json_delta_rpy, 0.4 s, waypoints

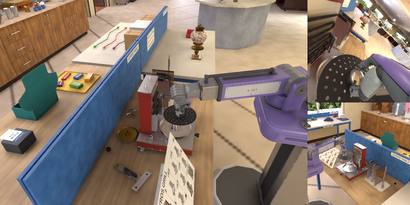R 551 60 272, 0 0 -100, -21 -98 0, 45, tips 15 16 122, 24 76 123, 7 75 123, -7 29 64, -17 31 56. Base. Camera 479 1007 1021, 19 -79 -59, -97 -23 -1

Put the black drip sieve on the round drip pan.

{"arm": {"position": {"x": 28.1, "y": -69.6, "z": -109.9}, "rotation": {"roll": -0.1, "pitch": -0.5, "yaw": 11.9}, "grip": 0.32, "thumb": {"thumb_x": 3.0, "thumb_y": 23.0, "thumb_z": -6.0}, "index": {"index_x": -2.0, "index_y": -12.0, "index_z": -2.0}, "middle": {"middle_x": -0.2, "middle_y": -11.0, "middle_z": -3.0}, "ring": {"ring_x": -0.3, "ring_y": -0.3, "ring_z": -0.6}, "little": {"little_x": 0.3, "little_y": -0.4, "little_z": 1.0}}, "base": {"forward": 0.0, "left": 0.1, "turn_left": 0.0}}
